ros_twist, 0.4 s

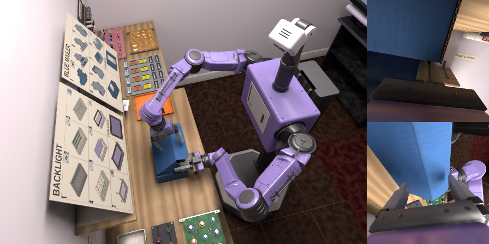R 537 23 188, -27 26 -93, -96 2 28, 94. L 535 110 105, 100 -2 -7, 2 100 -1, 6. Base. Camera 557 616 1184, -8 -57 -82, -97 23 -6

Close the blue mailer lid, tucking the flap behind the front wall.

right_twist: {linear: {x: -0.002, y: 0.001, z: -0.002}, angular: {x: 0.00, y: 0.00, z: 0.00}}
right_gripper: {position: 0.094}
left_twist: {linear: {x: 0.000, y: 0.000, z: 0.000}, angular: {x: 0.00, y: 0.00, z: 0.00}}
left_gripper: {position: 0.000}
cmd_vel: {linear: {x: 0.000, y: 0.000}, angular: {z: 0.000}}
